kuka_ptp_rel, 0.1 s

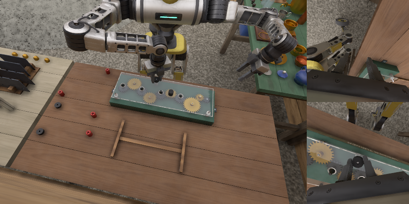R joints 100 23 -100 125 -85 80 -104, 296 -39 921, -1 0 -100, -40 92 0, 29. L joints 129 110 -119 123 -74 99 -75, 260 373 948, -3 -37 -93, 100 -9 0, 48. Torso joints 379. Base. Camera 809 -50 1559, -51 0 -86, -4 100 2

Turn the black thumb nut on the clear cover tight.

R: PTP_REL {A1 0.09, A2 0.04, A3 -0.09, A4 0.03, A5 0.03, A6 -0.15, A7 10.69}
R: GRIP(0.0)
